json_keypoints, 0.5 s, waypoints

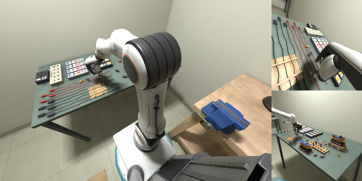R 634 91 74, 7 1 -100, 83 55 7, 23, tips 21 35 177, 21 97 178, 9 62 106, -14 57 94, -30 55 85. Base. Camera 4 117 589, 50 -32 -80, -54 -84 0
{"arm": {"points": [624.9, 89.6, 193.5, 615.9, 78.9, 72.4, 651.3, 102.4, 75.2], "thumb": [21.4, 35.4, 176.5], "index": [21.2, 96.7, 178.2], "middle": [9.0, 61.9, 105.5], "ring": [-13.7, 57.2, 94.0], "little": [-30.4, 55.3, 84.8]}, "base": [0.0, 0.0, 0.000]}

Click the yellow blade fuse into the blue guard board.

{"arm": {"points": [661.9, 179.7, 172.5, 656.7, 172.3, 51.0, 687.0, 201.3, 55.2], "thumb": [21.3, 36.0, 176.5], "index": [20.8, 97.1, 178.1], "middle": [8.8, 61.7, 105.1], "ring": [-13.9, 57.2, 94.3], "little": [-30.0, 54.8, 84.5]}}
